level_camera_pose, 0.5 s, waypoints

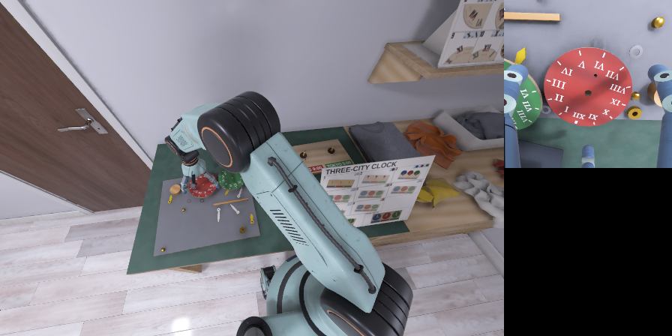R -230 655 378, 0 100 -1, -95 0 31, 142, tips 0 -82 147, 71 41 146, -71 41 147. Base. Head -7 56. Camera 733, 0 83 56, 100 0 0
R443664344500600499405500531142t500500500i500500500m500500500 B500500500 E500500

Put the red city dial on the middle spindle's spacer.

R442673345500600499405500531142t500500499i501500500
